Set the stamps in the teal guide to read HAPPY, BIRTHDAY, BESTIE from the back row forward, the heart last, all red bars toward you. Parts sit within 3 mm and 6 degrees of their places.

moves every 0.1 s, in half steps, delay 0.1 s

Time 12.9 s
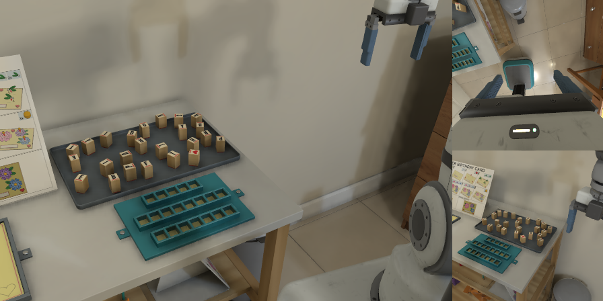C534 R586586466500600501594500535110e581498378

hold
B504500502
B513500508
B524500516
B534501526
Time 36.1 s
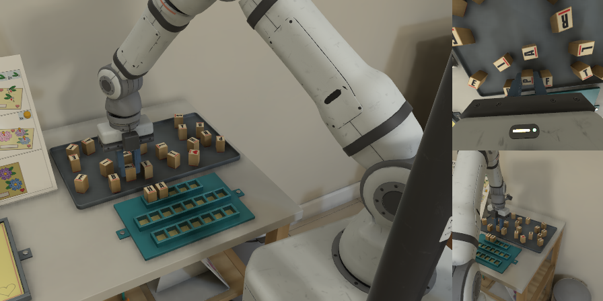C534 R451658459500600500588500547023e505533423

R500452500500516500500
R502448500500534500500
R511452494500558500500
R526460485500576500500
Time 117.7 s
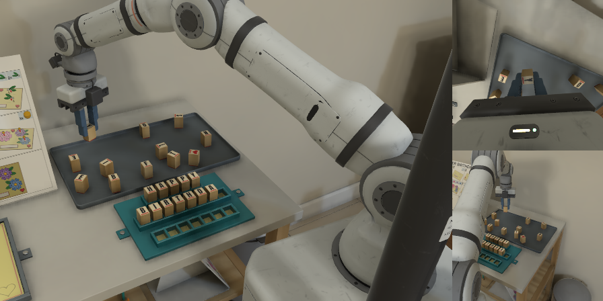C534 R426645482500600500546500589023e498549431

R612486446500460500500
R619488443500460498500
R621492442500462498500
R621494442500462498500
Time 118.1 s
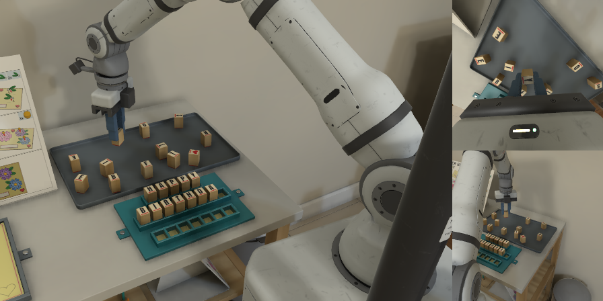C534 R446643473499600500523500597023e508533426

R621498442500460498500
R621500442498460498500
R619504443498460500500
R619504441500460500500
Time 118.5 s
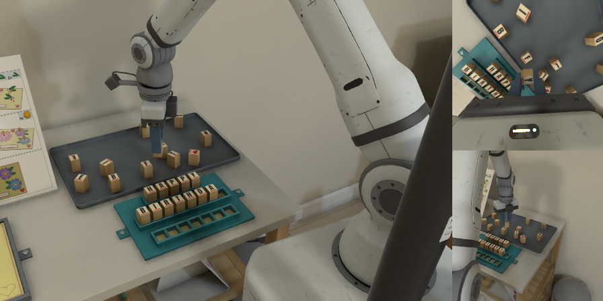C534 R473643460500600500491500600023e525515418

R617506443500460498500
R614508446500462498500
R593512456500462498500
R569516467500464500500
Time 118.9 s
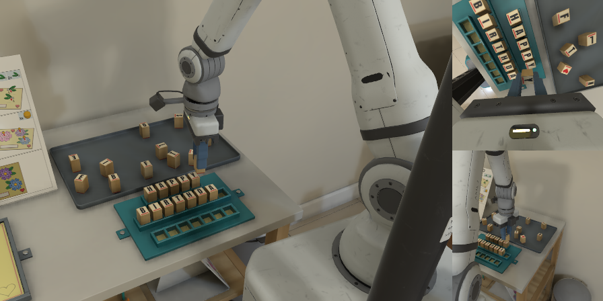C534 R497644448499600500464500593023e535508412

R537526481500472500500
R515534493500482498500
R502534500
R498526500500498500500
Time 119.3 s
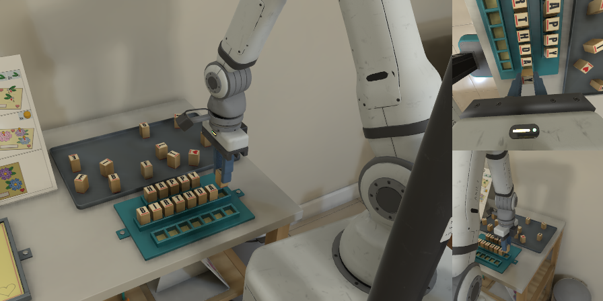C534 R504649445500600500449500586023e535509414

R500516500
hold
R500502500
hold
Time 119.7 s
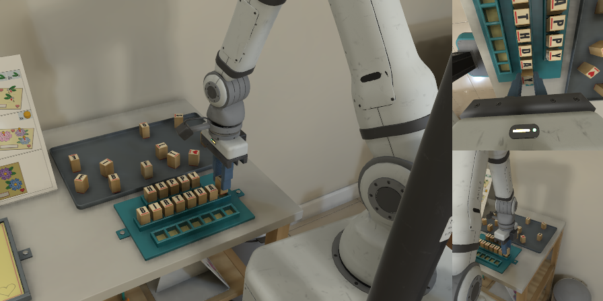C534 R504653445500600500448500585023e533511416

hold
R498500500
R498502500500498500500
R498506500
R498508500
R500508500
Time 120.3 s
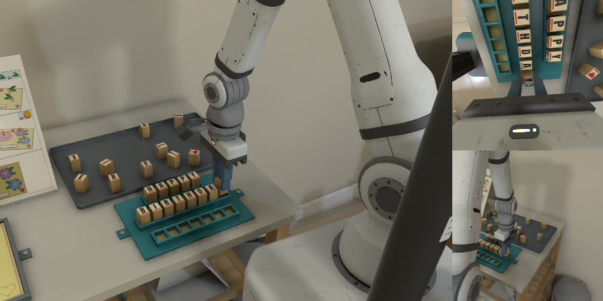C534 R503654445500600500447500585023e532511417

R500510500
R500510500
R500512500
R498512500
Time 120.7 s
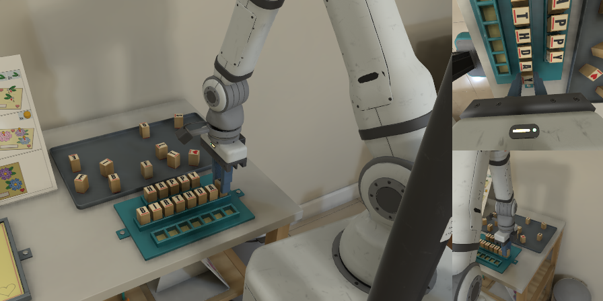C534 R503656445500600500448500585023e531513418

R498510500
R498506500500500500511
R498504500
hold
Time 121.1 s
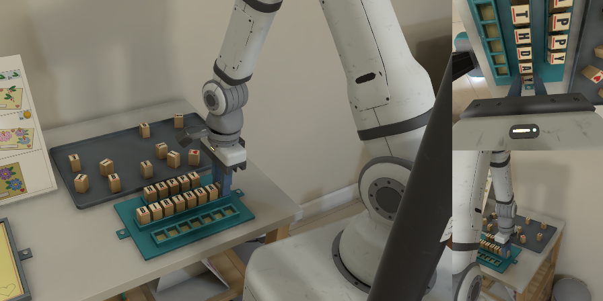C534 R503657445500600500448500585023e530513419

hold
hold
hold
hold
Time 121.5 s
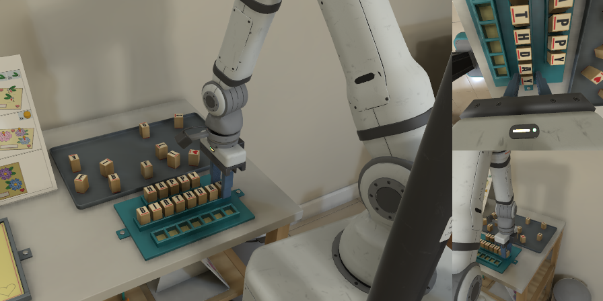C534 R503658445500600500447500585034e529514419

R502480500
R498462500
R486458501
R466468502500502500500
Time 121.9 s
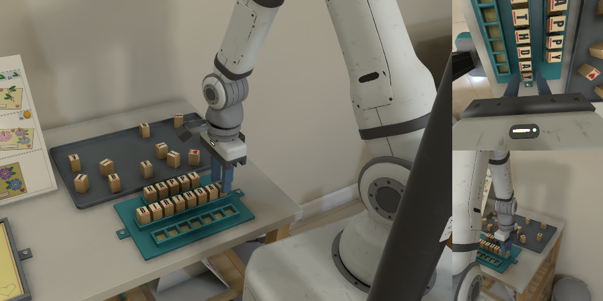C534 R502652445500600500448500585034e533511416

R426476506
R392480508500504500500
R367488509500504500500
R358494511500506500500
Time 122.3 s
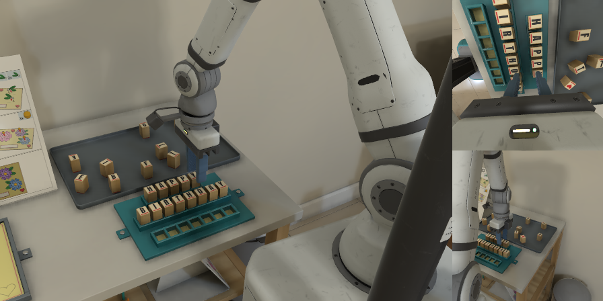C534 R483648447500600500450500586034e525513414

R352502512
R354508511498504502500
R369514508498504502500
R394518508
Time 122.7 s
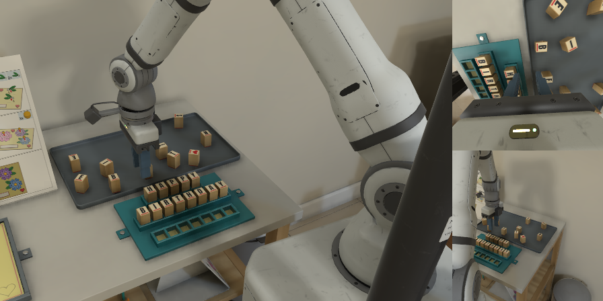C534 R454649448500600500452500588034e510524415

R432516505
R466512502
R490506502
hold
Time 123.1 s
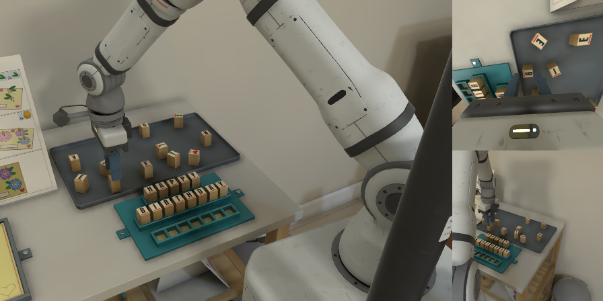C534 R444651449500600500453500588034e504530416

hold
hold
R500508500
R498518500
R498528500
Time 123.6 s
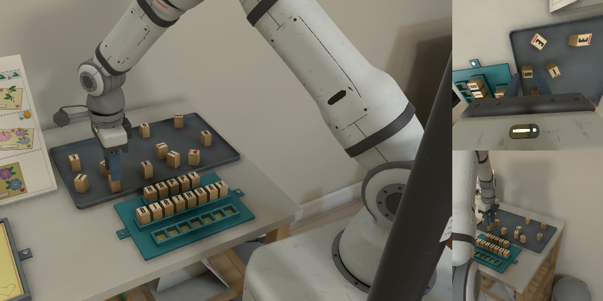C534 R444653449500600500453500588034e503531416

R500530500
R500524500
R500512500
R500504500
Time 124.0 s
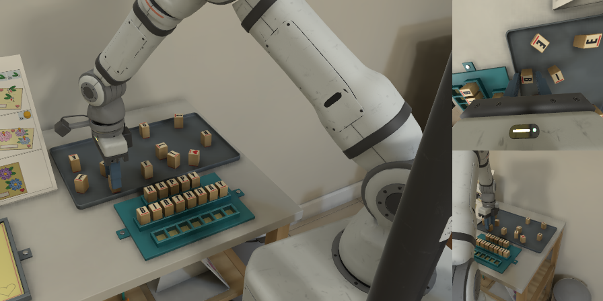C534 R444658449500600500453500588034e502534417

hold
R502500500500500500480
hold
R500500500
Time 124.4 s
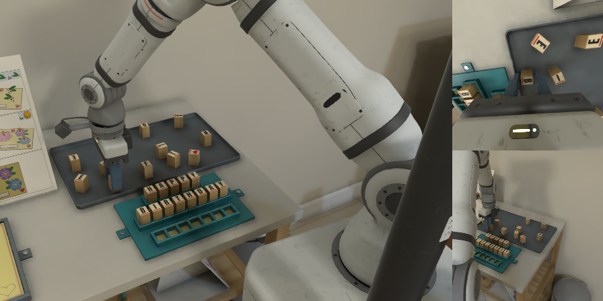C534 R444658449500600500453500588033e502534418

hold
hold
hold
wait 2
R500484500
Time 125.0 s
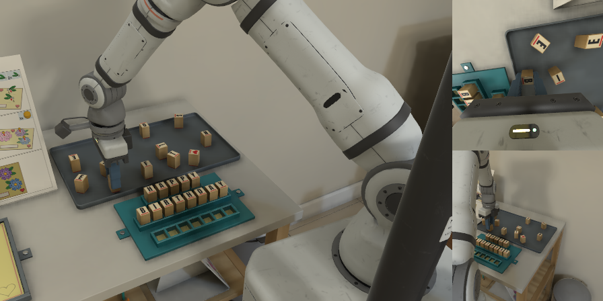C534 R444658449500600500453500588023e501534418

R500468500
R502452500
R504446497
R510450488500498498500
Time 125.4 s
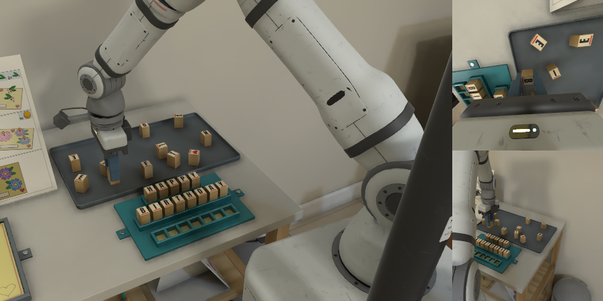C534 R444651449499600500453500588023e504531416

R521460472
R543472445500496500500
R562478421
R576486406500496500500
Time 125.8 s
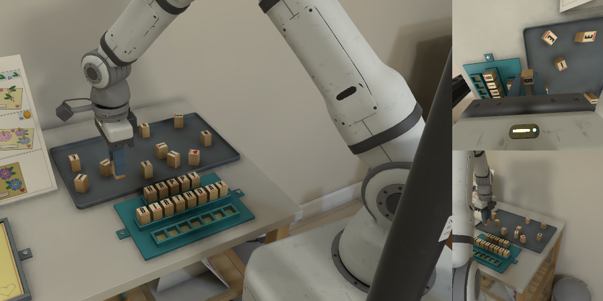C534 R452644439499600500451500587023e512520409

R579494402
R579502400500498498500
R576508404500498498500
R562512421
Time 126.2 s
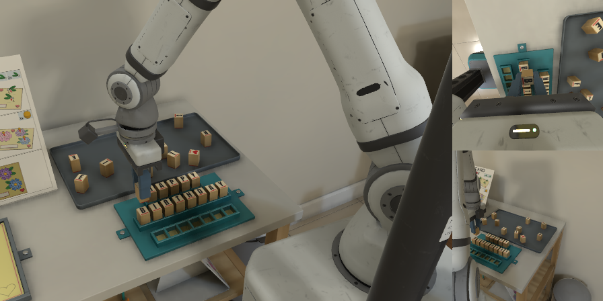C534 R466643422500600500450500586023e519513401

R546518442498498500500
R527528469498498500500
R512534486
R502532498500498498500
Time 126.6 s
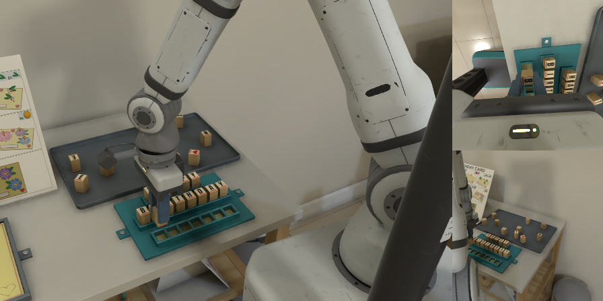C534 R475649411500600500448500586023e520511396

R500524500
R500514500
R500508500
hold
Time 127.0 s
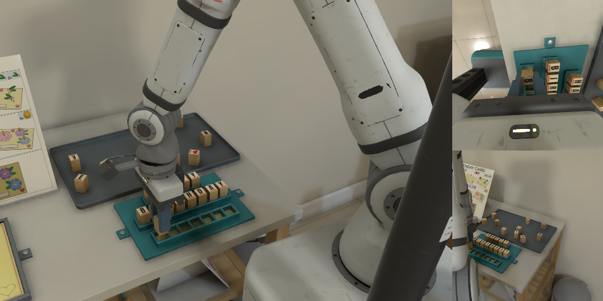C534 R475652411500600500448500585023e517513397

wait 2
R500502500
R500506500
R498510500
R498510500
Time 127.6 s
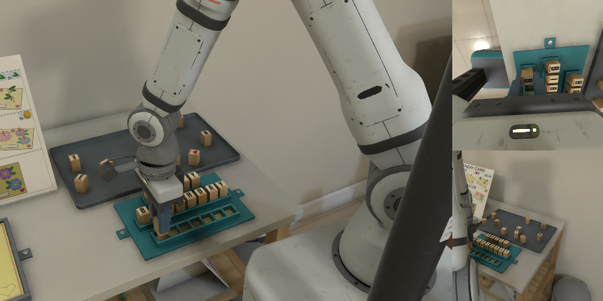C534 R475653411500600500448500585023e516513397

R500512500
R502512500
R502512500
R500512502
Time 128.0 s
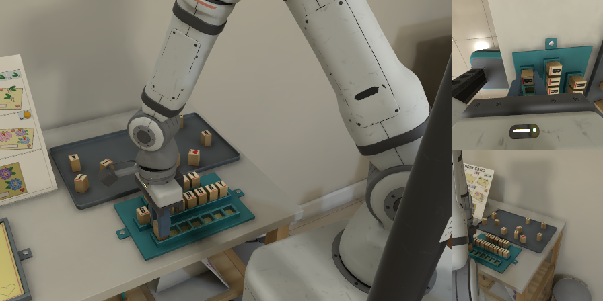C534 R474655411500600500448500585023e515514398

R500510502500502500511
hold
hold
hold
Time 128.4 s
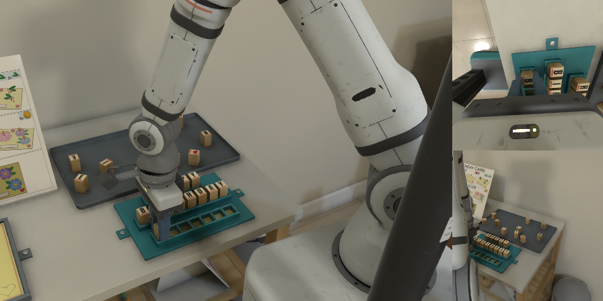C534 R474657411500600499448501586024e513515398

hold
hold
hold
hold
R500480500
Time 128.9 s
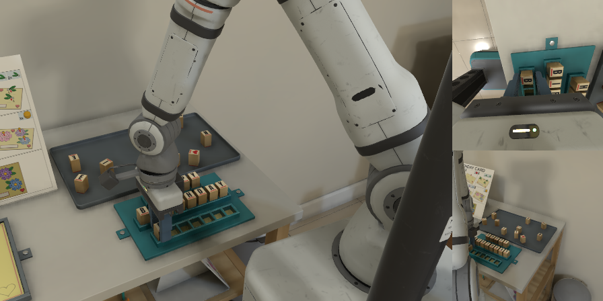C534 R474657411500600500448500586034e513516398

R498464500
R487458508500508500500
R472468522500518500500
R440476546500534500500
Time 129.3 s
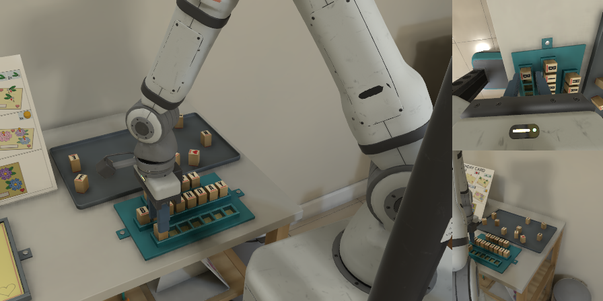C534 R472650413500600500453500588034e518513398

R413482567500544500500
R391488582502550500500
R385494589502552500500
R381502592500552500500
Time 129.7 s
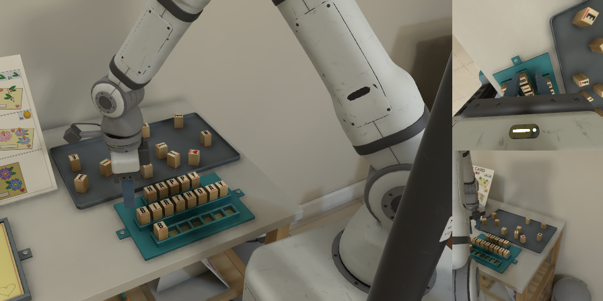C534 R452647428501600500485500599034e509520404

R383508591500550502500
R395516581500544502500
R415518565502534502500
R445516541502518502500
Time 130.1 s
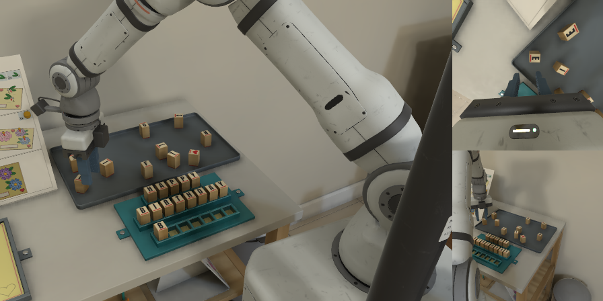C534 R430650445500600500516500599034e498536413

R472510522
R491504506500502502500
R498502500
R500502500500500500500
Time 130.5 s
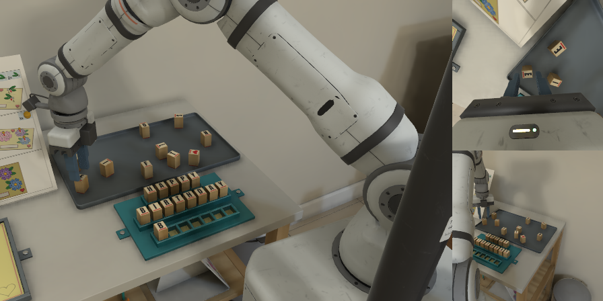C534 R427651448500600500520500598034e495539415

hold
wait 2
R500508498
R500518498
R502528498500498500500
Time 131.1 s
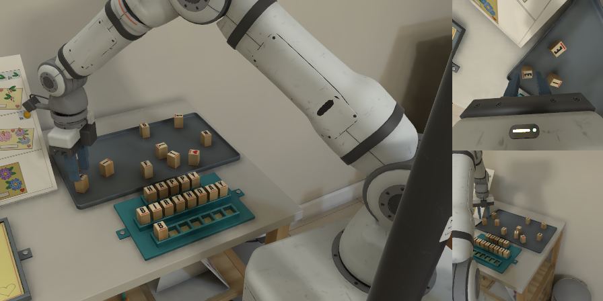C534 R427653448500600500519500598034e495540415

R502530500
R502522500
R500512500
hold
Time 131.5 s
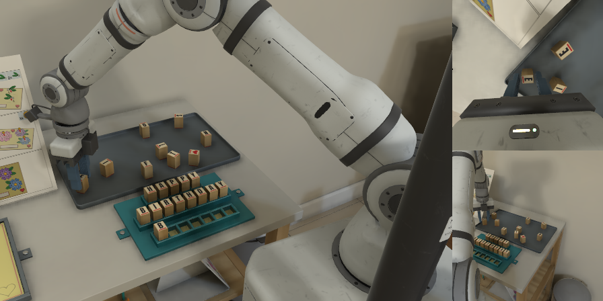C534 R427658447500600500518500598034e493543416

hold
R500500500500500500480
hold
hold
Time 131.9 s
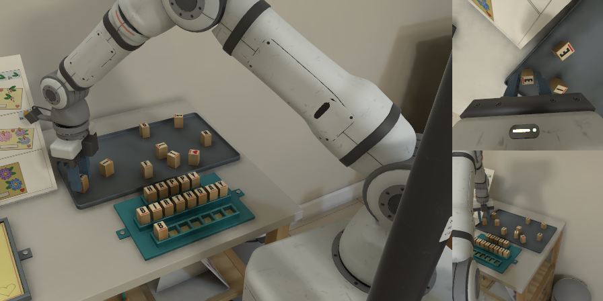C534 R427658447500600500518500598028e493543416

R500500500
hold
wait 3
R500484500
R500468500
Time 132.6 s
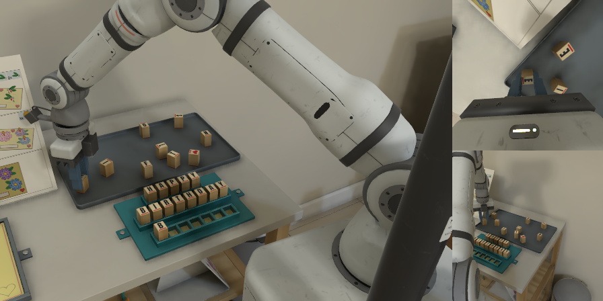C534 R427657447500600500518500598023e494542416

R500452500500496500500
R502448498500488500500
R515450491500480500500
R533458480500474500500
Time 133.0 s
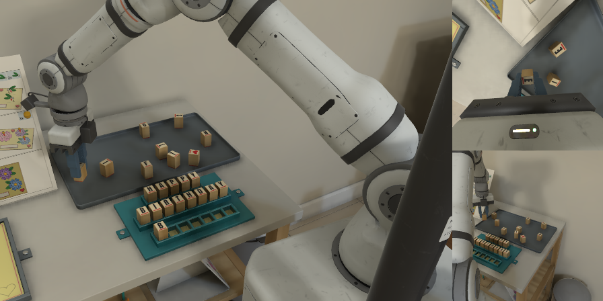C534 R427649447500600500513500599023e496538414

R560470462500470500500
R584478448500470500500
R602484436500470498500
R609488432500468498500
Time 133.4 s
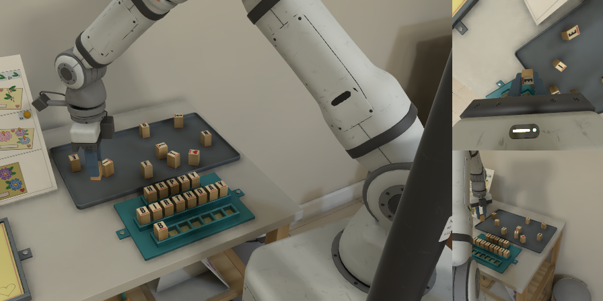C534 R443643437499600501490499599023e507523408

R611496430500468498500
R613502430498470500500
R611506430498470500500
R606510435500470498500
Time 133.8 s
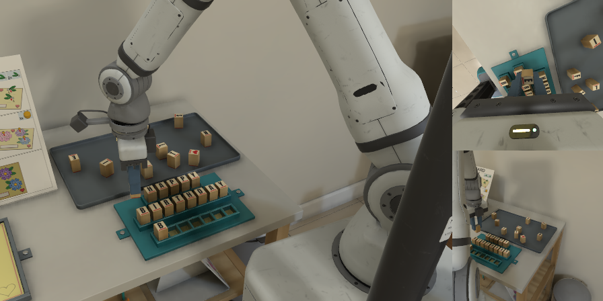C534 R463643425499600500471499596023e517514402

R586514447500470498500
R564518459500472498500
R536528477500478498500
R515534491500486500500
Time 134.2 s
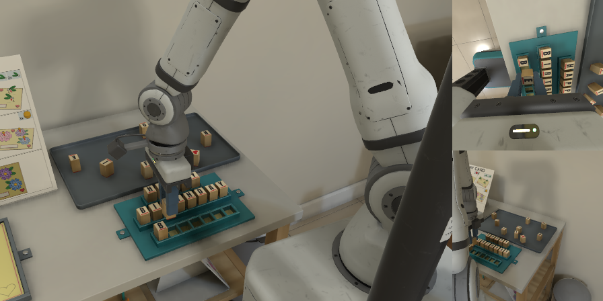C534 R480647415500600500451500587023e524508397

R502532500
R500524500500498500500
R500514500
R500508500
